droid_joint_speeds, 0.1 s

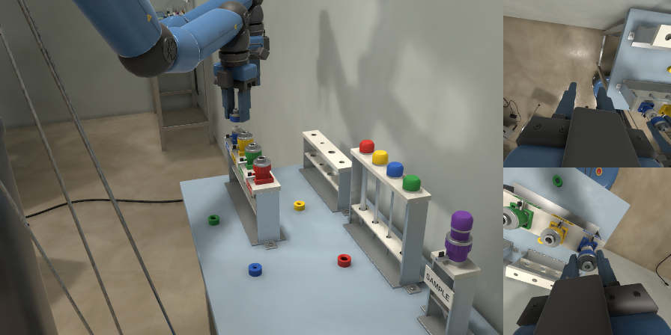R joints -51 30 66 0 -97 -166, 412 203 201, -1 0 -100, -61 79 0, 35. L joints 25 19 88 0 -108 -29, 506 411 225, 0 -1 -100, -7 -100 1, 40. Torso joints 834. Base. Camera 191 -887 584, 20 88 -43, 97 -24 -4

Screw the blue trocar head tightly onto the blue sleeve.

[0.01, 0.00, -0.13, 0.00, 0.13, -0.01, 0.73, 0.00, 0.00, 0.00, 0.00, 0.00, 0.00, 0.57, 0.000, 0.000, 0.000, 0.00]
